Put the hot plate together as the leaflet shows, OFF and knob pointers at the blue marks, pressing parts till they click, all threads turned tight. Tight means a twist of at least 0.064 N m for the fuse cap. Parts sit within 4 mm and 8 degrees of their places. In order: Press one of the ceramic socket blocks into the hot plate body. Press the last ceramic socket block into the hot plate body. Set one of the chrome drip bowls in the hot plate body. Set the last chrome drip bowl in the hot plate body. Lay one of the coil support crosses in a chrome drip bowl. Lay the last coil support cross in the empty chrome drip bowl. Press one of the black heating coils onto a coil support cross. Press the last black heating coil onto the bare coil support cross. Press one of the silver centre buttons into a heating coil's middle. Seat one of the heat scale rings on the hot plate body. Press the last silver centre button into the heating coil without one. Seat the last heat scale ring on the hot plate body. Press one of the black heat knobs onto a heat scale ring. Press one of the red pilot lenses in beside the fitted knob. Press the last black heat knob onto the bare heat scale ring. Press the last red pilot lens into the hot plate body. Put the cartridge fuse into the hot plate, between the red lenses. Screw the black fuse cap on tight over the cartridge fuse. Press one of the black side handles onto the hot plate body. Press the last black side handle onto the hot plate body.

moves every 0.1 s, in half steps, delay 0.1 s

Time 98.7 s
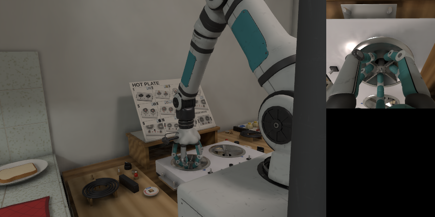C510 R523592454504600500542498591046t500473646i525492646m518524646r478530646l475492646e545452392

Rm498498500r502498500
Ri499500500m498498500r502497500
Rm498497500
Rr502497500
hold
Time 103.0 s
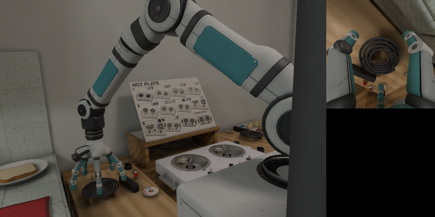C510 R441591428500600500471500596156t500414647i582474647m550570647r449570647l418473647e508466382

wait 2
R504516498
R504536498t500502500i499500500m499499500r501499500l501500500
R504536498t500503501i497501501m498497501r502497501l503501501
R503524499t500509502i487504503m492489503r508489503l513504503
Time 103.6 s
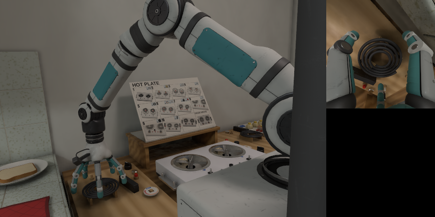C510 R441597428500600500471500596153t500416647i581474647m550569647r450569647l419474647e506469384

R503512499t500501500i499500500m500499500r500499500l501500500
Rt500504501i493502502m496494502r504494502l507502502
Rt500496499i505498498m504504498r496504498l495498498
Rt500498499i503499498m502502498r498503498l497499498
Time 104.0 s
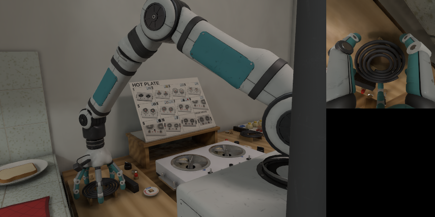C510 R441599428500600500471500596143t500420648i575476649m546564649r454564649l425475649e506470384

Rt500501499i501500498m500501498r500501498l499500498
Rt500506499i498501499m498498499r501498499l502501499
Rt500506500i496501500m497497500r502497500l504501500
Rt500505500i496501500m497496500r502496500l504501500
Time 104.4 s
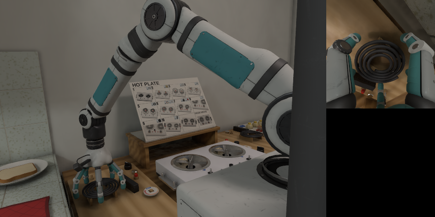C510 R441599428500600500471500596140t500423647i575476647m546564647r453564647l425475647e506470384

Rt500502500i496501500m497496500r503497500l504502500
Ri496501500m498496500r503497500l504502500
Rt500501500i496501500m497496500r503497500l504502500
Rt500502500i496501500m501500500r503496500l504501500
Rt500503500i496501500m501501500l505501500
Rt500503500i501500500r499500500l500499500
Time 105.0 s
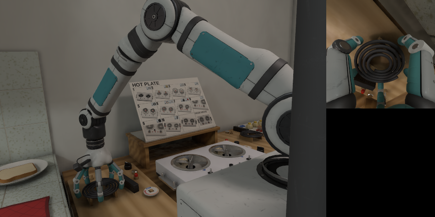C510 R441599428500600500471500596128t500428647i568477647m543558647r457558647l432478647e506470384

Ri494502501m496495501r504495501l506502501
Rt500512501i480506501m487483501r512483501l519506501
Rt500521500i467511498m479472498r520472498l532511498
Rt500524500i464512497m478470498r522469497l536512497
hold
Rm478472498r523470497
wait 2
R503474499
R509450501
